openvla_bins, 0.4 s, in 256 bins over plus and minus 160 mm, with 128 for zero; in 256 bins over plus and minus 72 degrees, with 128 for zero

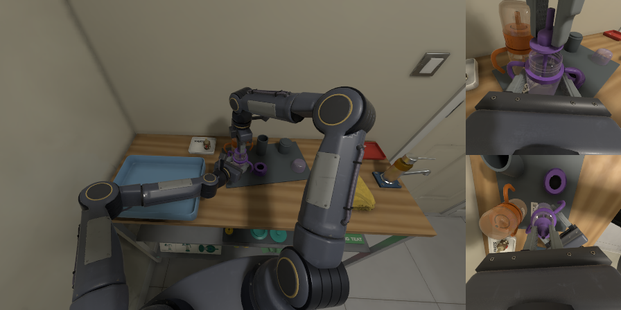R 33 -30 769, 0 66 75, 29 72 -63, 23. L 31 28 831, 53 -37 76, 82 42 -37, 67. Base. Camera 707, 0 -66 -75

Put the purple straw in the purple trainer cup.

128 134 136 128 128 128 48 128 128 128 128 128 128 141 128 128 128
